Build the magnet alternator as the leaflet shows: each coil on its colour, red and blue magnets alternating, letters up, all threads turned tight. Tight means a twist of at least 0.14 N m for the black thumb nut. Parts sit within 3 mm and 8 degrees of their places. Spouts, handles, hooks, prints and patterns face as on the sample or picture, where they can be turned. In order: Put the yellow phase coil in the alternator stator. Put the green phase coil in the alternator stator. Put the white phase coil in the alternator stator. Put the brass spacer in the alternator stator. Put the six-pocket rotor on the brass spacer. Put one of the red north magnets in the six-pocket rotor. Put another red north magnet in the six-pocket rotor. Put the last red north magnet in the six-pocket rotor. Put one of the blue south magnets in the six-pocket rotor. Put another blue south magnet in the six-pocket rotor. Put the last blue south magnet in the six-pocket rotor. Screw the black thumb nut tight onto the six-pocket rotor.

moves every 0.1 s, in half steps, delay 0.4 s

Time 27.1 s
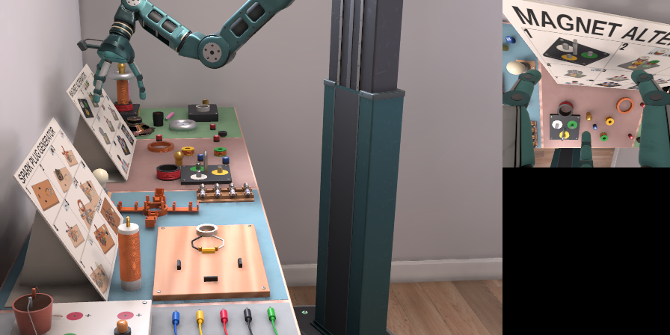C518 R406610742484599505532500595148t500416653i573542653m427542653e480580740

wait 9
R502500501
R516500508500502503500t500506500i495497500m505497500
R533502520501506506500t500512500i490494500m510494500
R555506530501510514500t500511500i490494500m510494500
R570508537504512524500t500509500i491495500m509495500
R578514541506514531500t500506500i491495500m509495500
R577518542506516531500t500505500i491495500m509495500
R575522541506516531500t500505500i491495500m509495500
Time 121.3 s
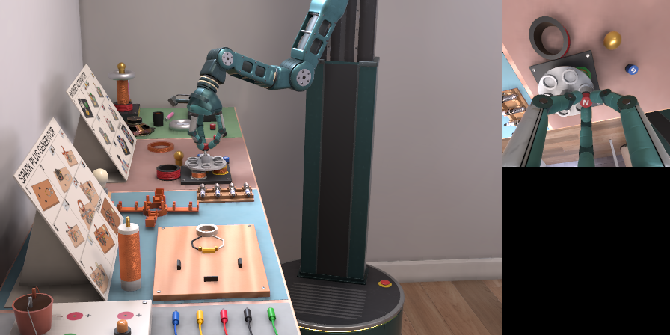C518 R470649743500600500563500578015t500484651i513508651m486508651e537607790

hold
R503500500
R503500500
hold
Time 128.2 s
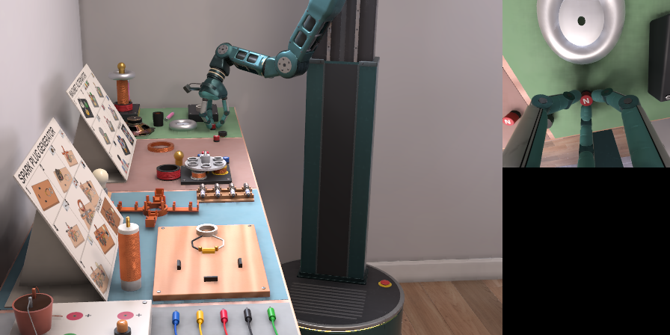C518 R470663857500600500564500577016t500483652i515509652m487508652e536606833

Rm510494495
Rt500509496i489494494
R500490500i488493494m510494494
R500474500
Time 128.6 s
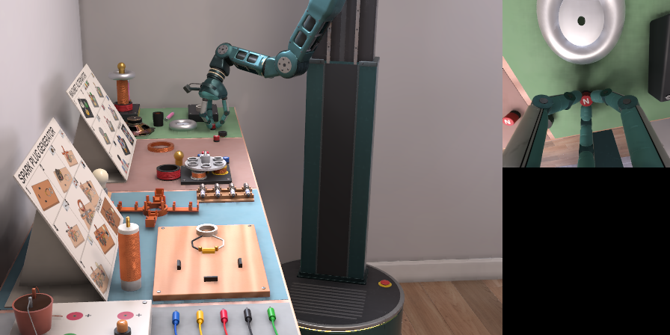C518 R470663857500600500564500577015t500483652i515508652m488507651e536606833

R501456498m511494494
R501442496t500510495i487493493
R500432482504498508500
R497428456508496519500m511493493
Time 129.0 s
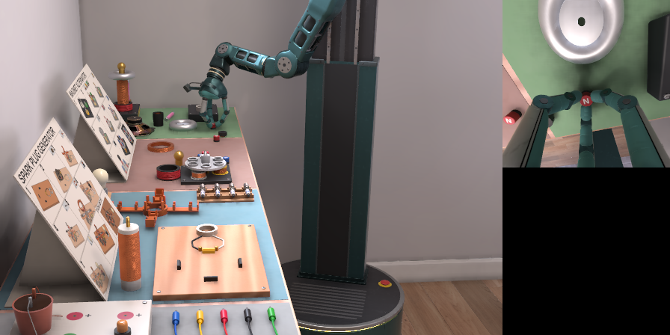C518 R470661857500600500564500577015t500483652i515508652m488507651e536606833

R499440429510494526500t500511495i486492492m512493493
R501460410510494532500i485491491m513492492
R501480402508494535500
R498492402502496538500
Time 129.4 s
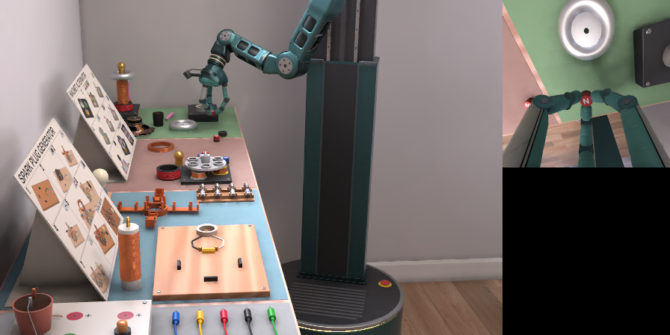C518 R470647853493600503563502578015t500484652i515508652m488507651e538607830

R496498404499498538500
R498502405497498539500
R498502402492496535500
R497502399487494528500
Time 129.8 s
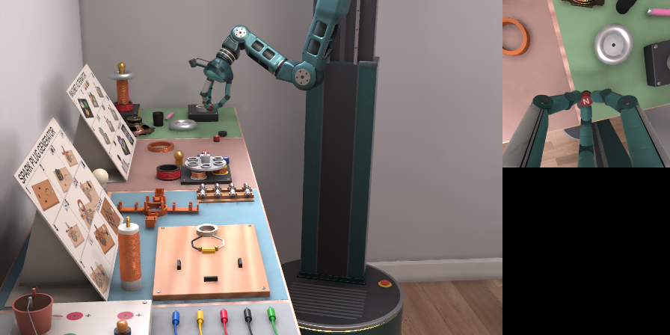C518 R469641834469595508558513580014t500484652i514508652m488507651e552614817

R496500395485494519500
R494500394484494507500
R491500391482494500500
R491502391481494498500
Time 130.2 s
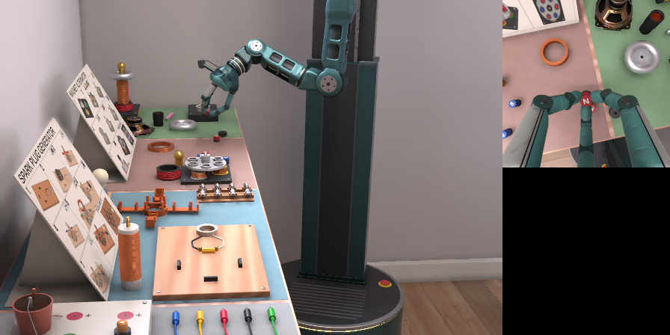C518 R468641813447585502551530581014t500484652i514508652m488507651e569616810

R493500393484496494500
R493500393487496484500
R491498394492498475500
R489498400496500468500
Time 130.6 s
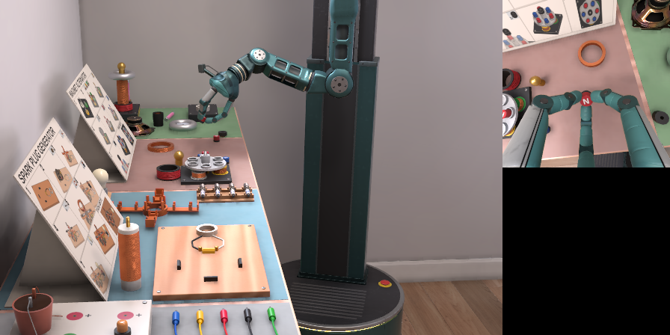C518 R466641790445583490547541578014t500484652i514508652m488507651e571616810

R489498403501500464500
R491498404505502463500t500512494m512492493
R492498403509504464500
R492498400512502463500
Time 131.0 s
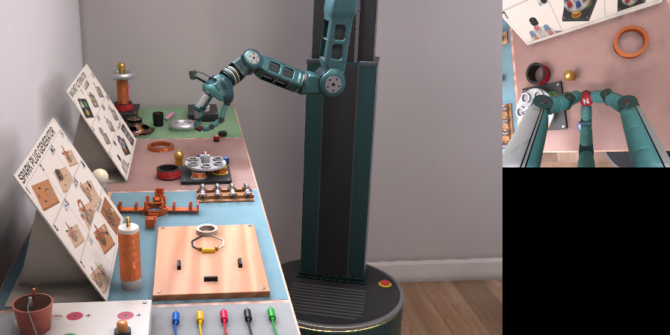C518 R465642768459590484553538576014t500484652i514508652m488507651e559615807

R492496397514498467500
R492496400516496472500
R493498414512494479500
R495498434506492489500
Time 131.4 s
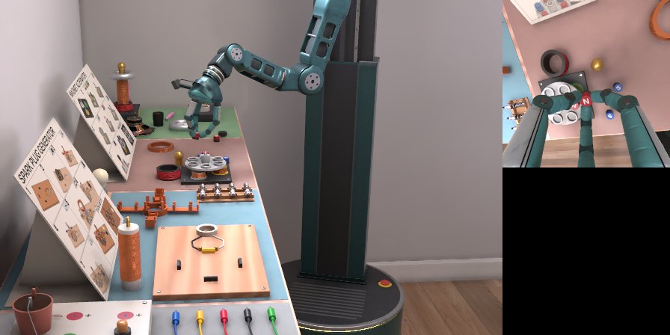C518 R464642747484598491562517577014t500484652i514508652m488507651e540609794

R499500460
R500500484500498500500
hold
hold
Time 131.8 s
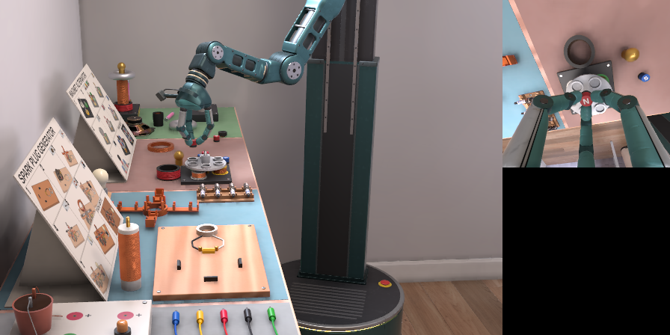C518 R463642729500600500560500580014t500484652i514508652m488507651e526598780

R500500503
hold
hold
R501512498
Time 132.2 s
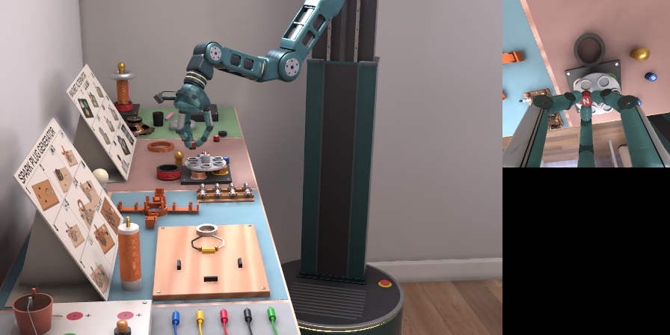C518 R463641727500600500559500581014t500484652i514508652m488507651e526597779

R503526497
R504538498
R501540498
R500534500
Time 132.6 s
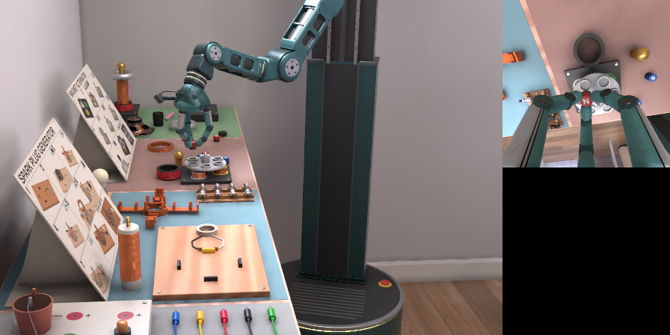C518 R463642727500600500559500581014t500484652i514508652m488507651e526598779

R500524500
R500518500
R500514500
R500508500
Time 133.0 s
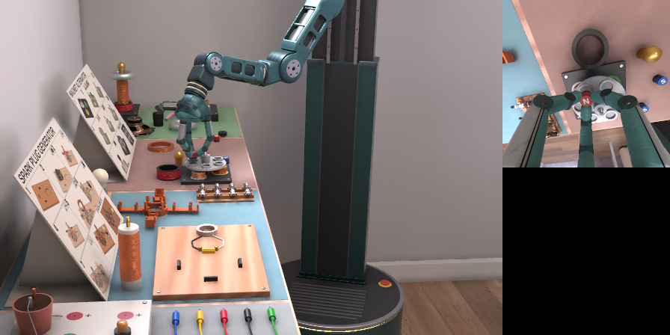C518 R463650727500600500559499581014t500484652i514508652m488507651e527598779

hold
Ri484492491m511493494
hold
Rt500509496i488494494m509494496
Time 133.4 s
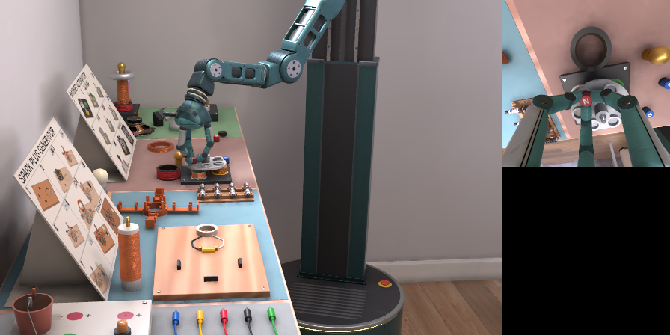C518 R463653727500600500559500581014t500484652i514508651m488507651e527599779

R500500500500498500500t500503498i496498498m503498498
Rt500499500i501500500m500500499
Rt500499500i501501500m499501500
Rt500498500i501501500m498501500
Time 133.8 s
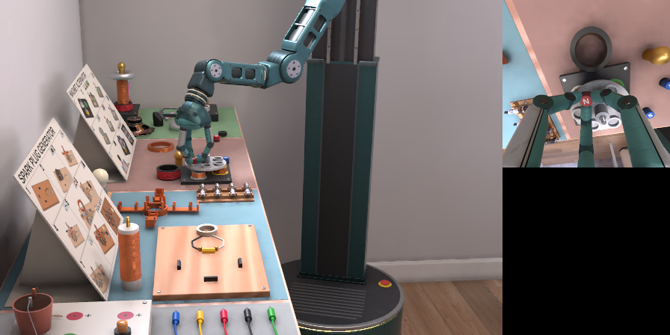C518 R463653727500600500559500581015t500484652i514508652m488507651e527599779

Rt500498500i502501500m498501500
Rt500497500i503501500m497501500
Rm497502500
R500494500t500498500m496502500
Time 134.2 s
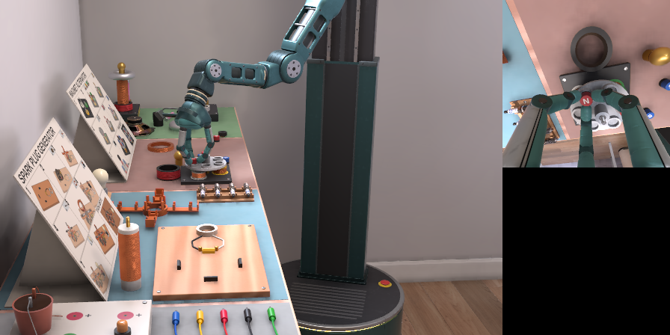C518 R463653727500600500558500581019t500482652i516509652m486508652e527599779

R502480501i501501500
R502462507499500502500t500497501i502501501m496502501
R510452532495500506500
R517452561491498514500
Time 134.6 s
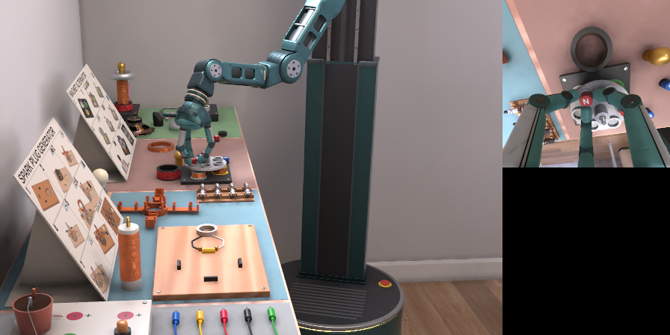C518 R463653727500600500558500581025t500479652i519511652m483510652e527599779

R525466583487492523500t500499500i501501500
R529482591484488528500
R530496592487486531500
R528500588489484532500
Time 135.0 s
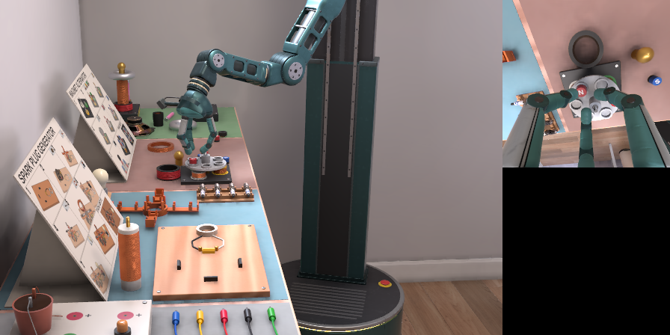C518 R465644733495600497558506581030t500476653i520512653m480512652e532603785

R527502587492484535500
R525502588496486536500
R529504591499488536500
R529504594503490534500
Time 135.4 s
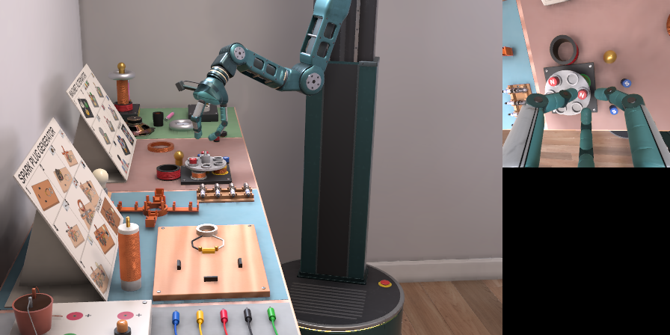C518 R470641752474595485546526585031t500476653i521512653m479512652e550613801

R529502599511492525500
R530500602517494517500
R528502604522494511500
R527502605525496505500
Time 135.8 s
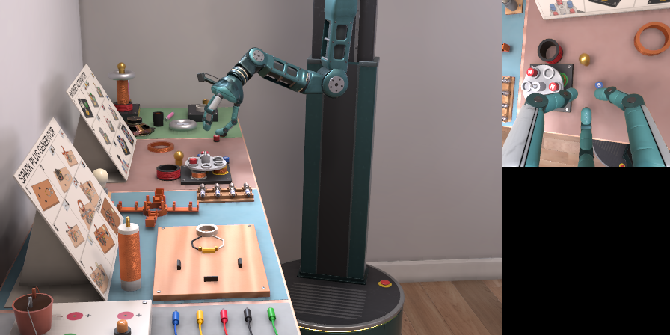C518 R475642771452586480530537588032t500476653i521512653m479512652e571616810

R529502607524500499500
R529502607522504495500
R527506603518510491500
R524512593515514489500
